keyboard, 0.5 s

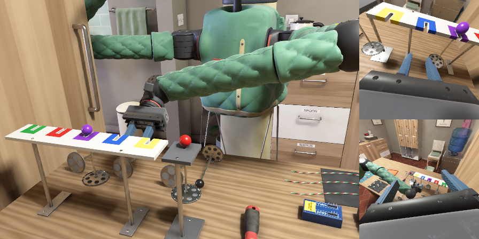R -159 -70 997, 11 26 -96, -96 -22 -17, 110. L -136 350 662, -30 43 -85, -94 0 34, 36. Camera 495, -2 39 92, 100 5 0

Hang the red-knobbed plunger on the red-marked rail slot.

R> a1 L> d100 r5 s36 i1
